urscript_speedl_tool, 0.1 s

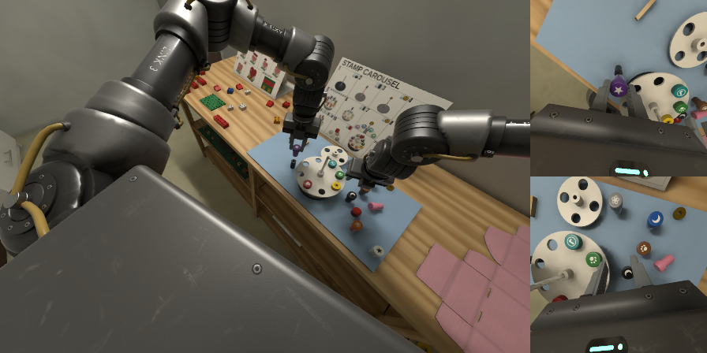R 302 489 319, 13 92 36, 94 0 -35, 40. L 114 469 445, 0 100 0, 95 0 -30, 29. Camera 598, 0 83 56, 100 0 0

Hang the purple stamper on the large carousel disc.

speedl(in_tool([-0.020, 0.108, 0.017, -0.62, 0.46, 1.09]), a=5) # right
rq_move(163) # right
speedl(in_tool([-0.046, 0.118, -0.004, 0.00, 0.00, 0.00]), a=5) # left
rq_move(201) # left
